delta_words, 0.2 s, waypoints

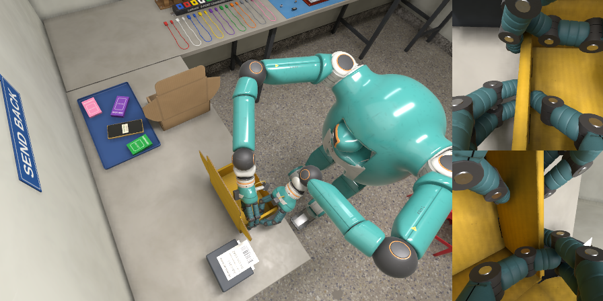R 124 891 211, 15 75 -64, 36 -64 -67, 0, tips 0 19 127, 12 15 150, -12 19 150. L 174 918 232, -57 73 -38, -50 6 86, 5, tips 0 9 144, 12 -13 145, -12 -13 145. Base. Camera 956, 4 88 48, 100 -5 0

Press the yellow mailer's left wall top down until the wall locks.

R left 3 down 29 away 6 tipaway 3t500484514i500478491m500480493 L left 3 down 5 away 1 tipright 1 close 5t500495498i500511496m500507498 B500500500
